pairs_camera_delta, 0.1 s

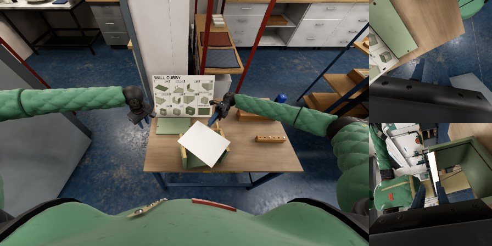R 142 -1 786, -65 69 -33, 8 49 87, 27. L -217 6 768, -1 57 82, -65 62 -44, 30. Base. Head 0 54. Camera 856, 0 -57 -82

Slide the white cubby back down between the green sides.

R: position x=+7 y=+5 z=+23 rotation rx=-4.6 ry=-3.4 rz=+1.8 | L: position x=+0 y=+0 z=+0 rotation rx=+0.0 ry=+0.1 rz=+0.0 | base forward=+0 left=+0 turn_left=+0.0
